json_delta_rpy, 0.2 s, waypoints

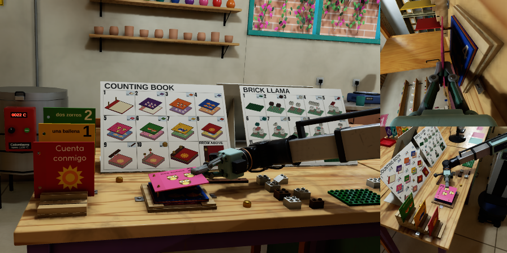R 631 -458 920, 93 35 -13, -13 0 -99, 2. Camera 870 413 1202, -23 -96 -17, -97 23 5

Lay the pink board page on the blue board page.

{"arm": {"position": {"x": 1.1, "y": -0.1, "z": -6.0}, "rotation": {"roll": -0.2, "pitch": 3.5, "yaw": 0.0}, "grip": 0.00}}
